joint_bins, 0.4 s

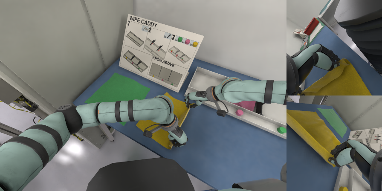R joints 57 87 -84 118 89 -24 -5, 395 -272 52, 0 0 -100, 59 81 0, 0, tips 14 33 103, 20 45 105, 5 44 105. L joints 60 7 -72 96 97 -77 -13, 235 -156 48, 0 0 -100, 59 81 0, 0, tips 14 -34 103, 20 -44 106, 4 -40 104. Torso joints 280. Base. Camera 114 -11 577, 57 -7 -82, -11 -99 1

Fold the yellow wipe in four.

110 133 124 120 144 148 85 0 128 128 128 128 128 128 128 128 128 120 108 118 106 112 138 122 0 128 128 128 128 128 128 128 128 128 128 128 128 128
